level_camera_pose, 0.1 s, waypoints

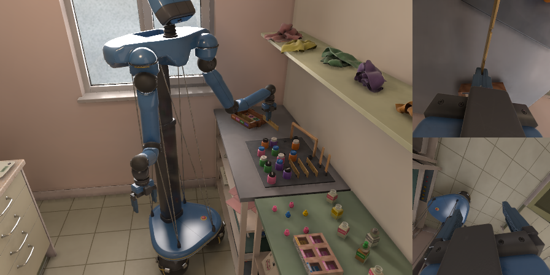R -304 965 1060, 0 100 -7, -70 -5 -71, 94. L 430 981 1954, 1 100 -2, -95 1 -32, 3. Base. Camera 1947, -1 50 87, 100 2 0
R424741515500600493430495429094 L608745738501600498405501468003 B500500500

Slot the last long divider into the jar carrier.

R424741515500600494430496429094 L598745761502600498407501463000
